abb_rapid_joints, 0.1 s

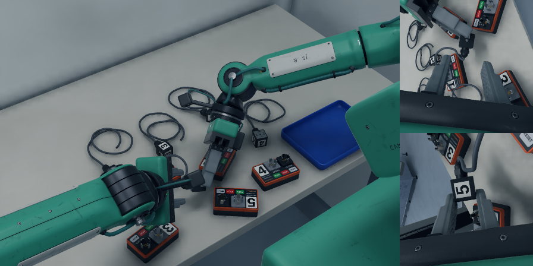R joints 86 38 -109 91 -38 60 -23, 534 -77 67, -41 65 -64, 60 -34 -73, 26. L joints 90 44 -106 126 -127 32 -29, 502 15 136, 32 -68 -66, -63 36 -68, 41. Torso joints 557. Camera -92 432 959, 57 -45 -69, -59 -81 3
T_ROB_R: MoveAbsJ [85.9,37.9,-108.7,90.7,-38.4,59.7,-22.9], vmax, fine, tool0;
T_ROB_R: g_MoveTo 26.3;
T_ROB_L: MoveAbsJ [90.1,43.7,-106.3,126.4,-127.1,32.4,-29.2], vmax, fine, tool0;
T_ROB_L: g_MoveTo 41.3;
Set_torso [557.2];

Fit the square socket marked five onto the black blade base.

T_ROB_R: g_MoveTo 1.5;
T_ROB_L: MoveAbsJ [89.6,42.8,-106.4,125.6,-127.4,32.4,-29.5], vmax, fine, tool0;
T_ROB_L: g_MoveTo 38.3;
